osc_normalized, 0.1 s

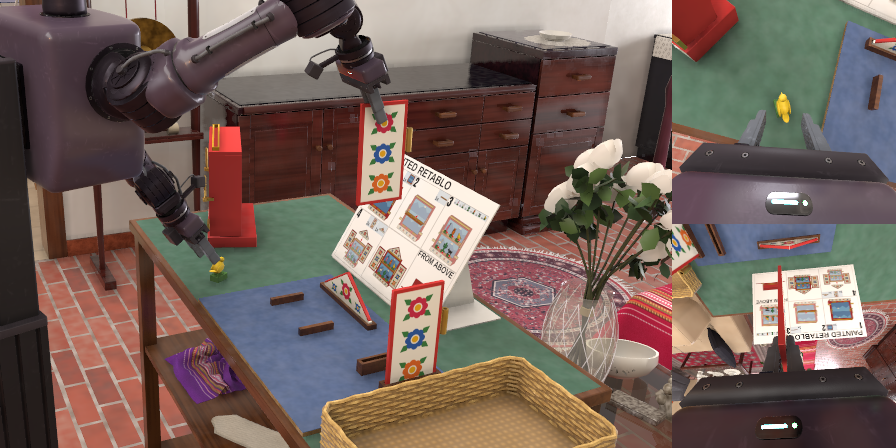R 551 -262 432, 41 -12 -91, 26 96 0, 7. L 379 71 68, 53 -11 -84, -6 -99 10, 50. Base. Camera -577 -1342 825, 64 67 -37, 74 -68 4

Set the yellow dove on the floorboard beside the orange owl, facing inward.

[-0.003, 0.001, 0.002, 0.000, 0.000, 0.000, 1.00, 0.004, 0.025, -0.016, -0.039, -0.067, -0.142, 0.09, 0.000, 0.000, 0.000]
